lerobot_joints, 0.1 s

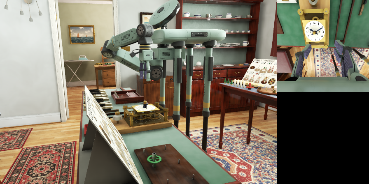R joints 0 116 -65 111 -56 101 119, 388 350 256, -1 0 -100, 3 -100 0, 70. Torso joints 618. Base. Camera 694 1397 415, -24 -95 -22, -97 25 -2
{"j1.pos": -0.5, "j2.pos": 116.4, "j3.pos": -64.7, "j4.pos": 110.5, "j5.pos": -55.6, "j6.pos": 101.4, "j7.pos": 119.1, "grip.pos": 59, "t1.pos": 617.5, "forward.pos": 0.0, "left.pos": 0.0, "turn_left.pos": 0.0}

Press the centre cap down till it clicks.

{"done": true}
